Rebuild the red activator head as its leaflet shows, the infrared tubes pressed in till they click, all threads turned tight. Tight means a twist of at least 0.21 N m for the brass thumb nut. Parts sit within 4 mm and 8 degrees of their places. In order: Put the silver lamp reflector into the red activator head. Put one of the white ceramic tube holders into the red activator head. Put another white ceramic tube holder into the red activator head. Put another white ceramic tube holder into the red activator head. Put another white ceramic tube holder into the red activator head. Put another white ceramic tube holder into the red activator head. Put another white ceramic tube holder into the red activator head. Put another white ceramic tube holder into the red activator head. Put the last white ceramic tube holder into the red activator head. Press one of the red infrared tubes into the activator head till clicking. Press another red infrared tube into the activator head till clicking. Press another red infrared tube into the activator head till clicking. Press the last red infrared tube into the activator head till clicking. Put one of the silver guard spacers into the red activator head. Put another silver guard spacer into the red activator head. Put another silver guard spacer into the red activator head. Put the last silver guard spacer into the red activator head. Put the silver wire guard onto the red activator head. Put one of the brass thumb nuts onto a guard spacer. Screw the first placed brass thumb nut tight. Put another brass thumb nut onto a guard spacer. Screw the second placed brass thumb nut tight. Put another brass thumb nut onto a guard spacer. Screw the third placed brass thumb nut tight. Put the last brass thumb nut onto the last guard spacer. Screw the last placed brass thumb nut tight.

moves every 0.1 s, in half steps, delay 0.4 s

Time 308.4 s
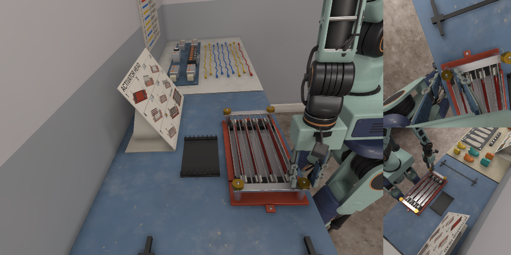C535 R566622359502600500400502497040e576470390

R500500500500392500500
R501500498498392499500
R500500500498392499500
R499500502498390499500
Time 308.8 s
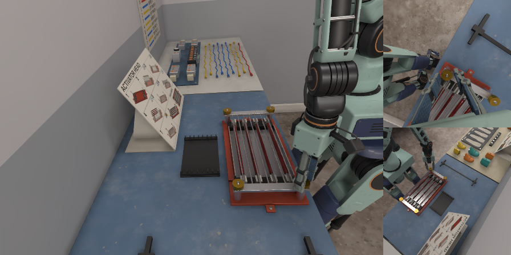C535 R566622359501600501443501418040e570472395

R500500500498390499500
R500500500498390499500
R500500500498390499500
R500500500498400499500
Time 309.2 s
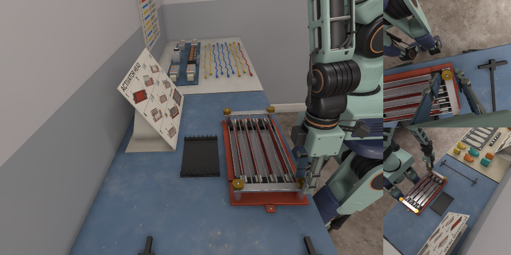C535 R566622359501600501522501402040e564474401

R500500500498438499500
R500502500500478500500
hold
R500500500500502500480
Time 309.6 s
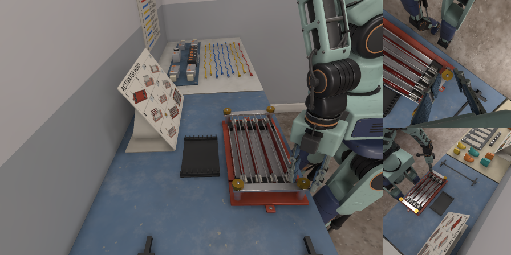C535 R566621359500600500581500442040e558477406

hold
hold
hold
hold
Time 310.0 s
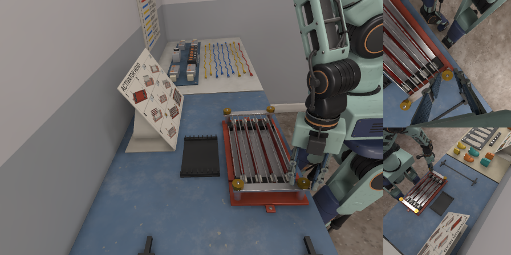C535 R566622359500600500590500457040e556479407

hold
hold
hold
hold
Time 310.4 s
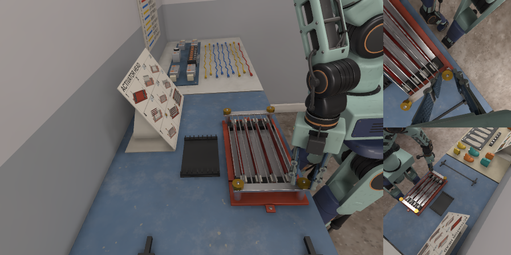C535 R566622359500600500590500457030e556479408

hold
R497500501500546500500
R499500502502592501500
R499500502502610501500
R499500502502612501500
R499500502504610500500
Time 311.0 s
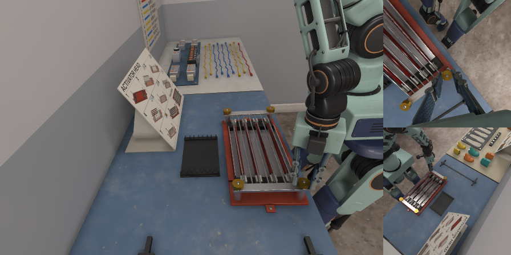C535 R566622359501600500588499453029e557478407

R499500502504608500500
R500500500504610501500
R500500500504612501500
R500500500504610500500
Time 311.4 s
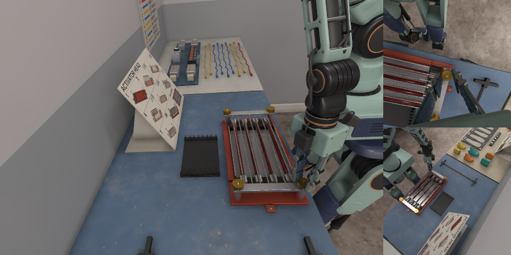C535 R566622359501600499526499403029e564474401

R498500499504608500500
R498500499504610500500
R498500499504610500500
R498500499503610499500
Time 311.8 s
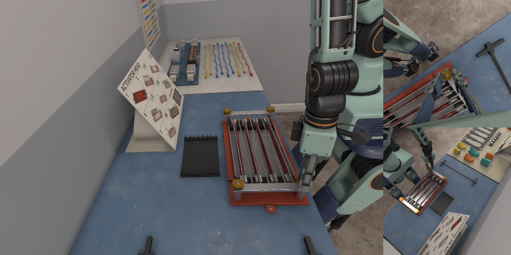C535 R566622359501600499446500416029e570472395

R498500499503610499500
R498498499503610499500
R498498499503610499500
R498498499502610501500
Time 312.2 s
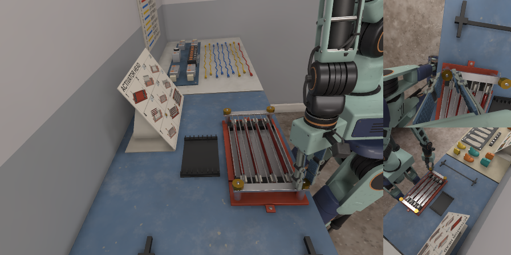C535 R566622359501600500401501483029e576470390

R498498499502608501500
R496498499502608501500
R496498499502608501500
R496498499502610501500
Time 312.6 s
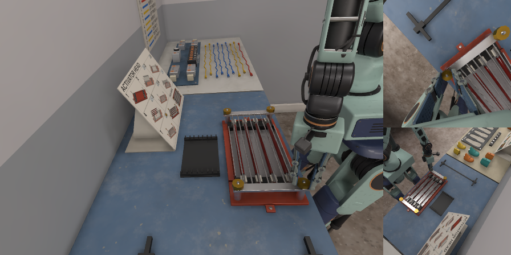C535 R567622359502600499422502563029e580469386

R496498499504610501500
R496498500504608501500
R496498500502610501500
R496498500502610501500
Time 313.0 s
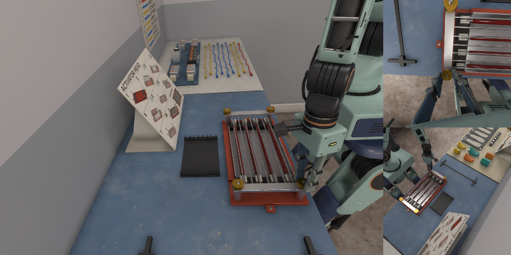C535 R567622359502600499494501600029e585469382

R496498500504610500500
R496498500504610500500
R496498500502602501500
R496498500502566501500
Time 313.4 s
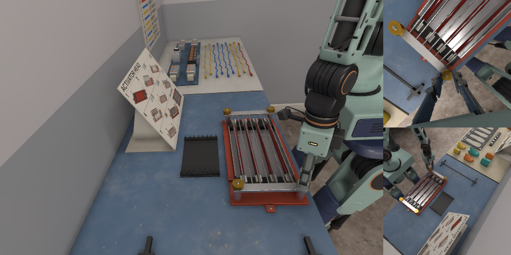C535 R567622359501600498570501572029e590469378

hold
R496498499500506500500
hold
R496500499499504502510
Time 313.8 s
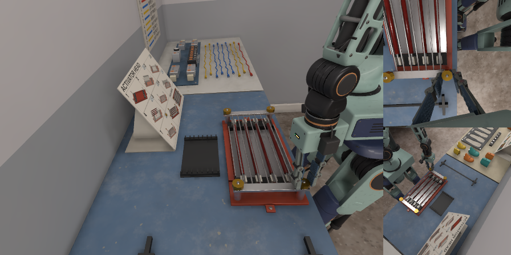C535 R567622359501600499599499511030e594470375

hold
hold
hold
R502500501
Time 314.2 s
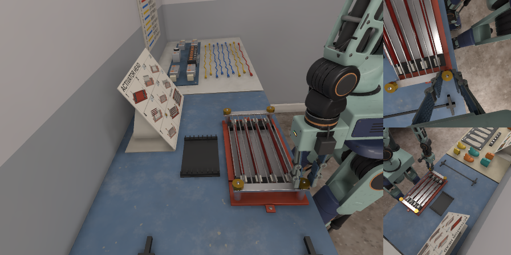C535 R567622359501600500600499501030e595470374

Re484498513
Re472496523
Re469496524
Re472498523
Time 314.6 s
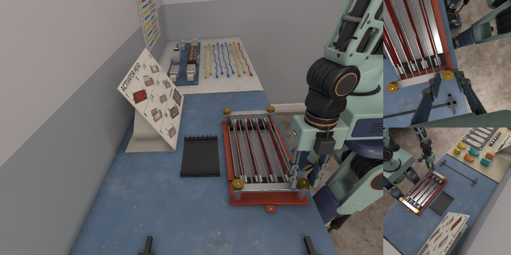C535 R566622359500600500600500499041e595470374

Re474498522
Re474498522
Re474500522
Re474500522
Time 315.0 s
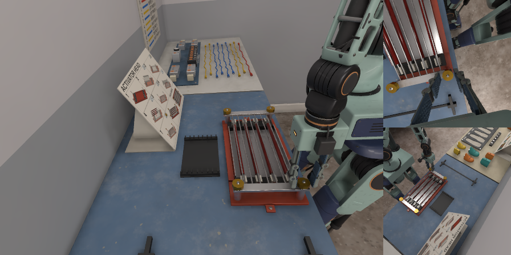C535 R566622359500600500600500499041e590469379

Re474500522
R500498500e473500524
R500488500e487494529
R500472500
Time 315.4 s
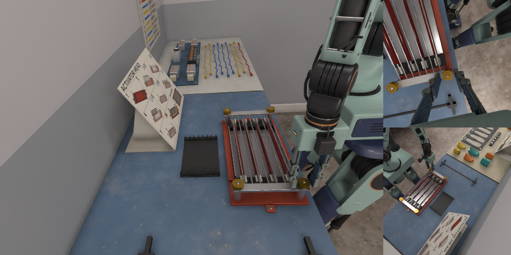C535 R566622359500600500600500499041e584469383

R502450501
R502432501
R500418500
R499408497501498498500
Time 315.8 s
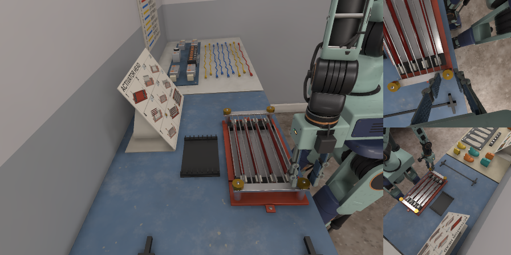C535 R566620359500600500600500499041e581469387

R501412498
R501422498499500497500
R501452498
R501484498
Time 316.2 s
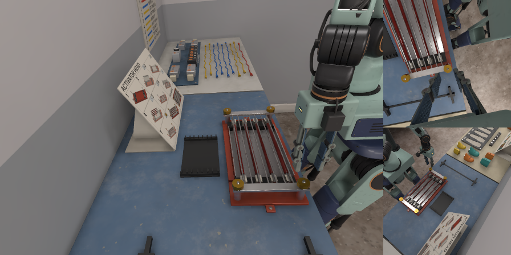C535 R566604359499600500600501499041e592462399

hold
hold
hold
hold
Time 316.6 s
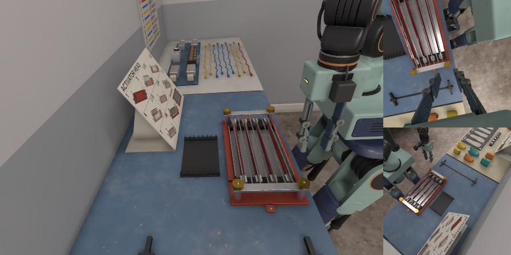C535 R566590359500600499600500499041e606458408

hold
hold
hold
hold
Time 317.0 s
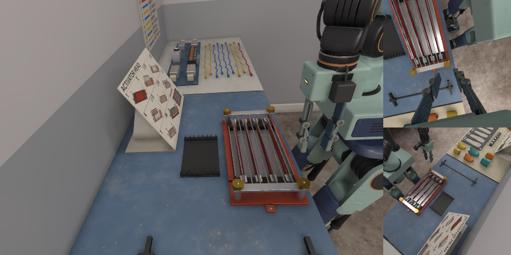C535 R566590359500600499600500499041e606458408

hold
hold
hold
hold
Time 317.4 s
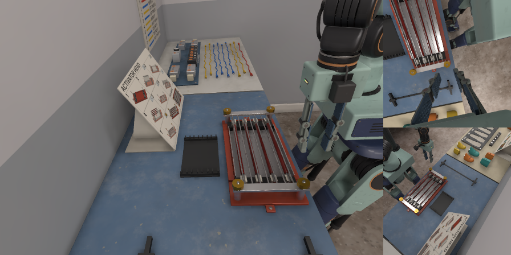C535 R566590359501600499600499499041e606458408

done
